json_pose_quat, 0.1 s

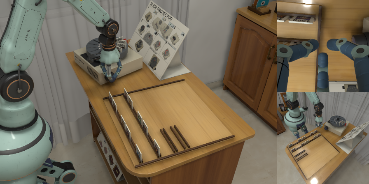R 375 96 125, 1 1 -100, 48 88 1, 16, tips 0 -16 147, 14 8 147, -14 8 147. Base. Camera 9 -994 918, 33 72 -61, 91 -42 0
{"arm": {"position": [0.375, 0.096, 0.125], "rotation": [0.006, 0.249, 0.969, 0.005], "gripper": 0.016, "thumb": [0.000, -0.016, 0.147], "index": [0.014, 0.008, 0.147], "middle": [-0.014, 0.008, 0.147]}, "base": [0.000, 0.000, 0.000]}

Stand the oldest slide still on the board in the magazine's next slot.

{"arm": {"position": [0.356, 0.062, 0.103], "rotation": [0.002, 0.282, 0.959, -0.003], "middle": [-0.014, 0.009, 0.147]}}
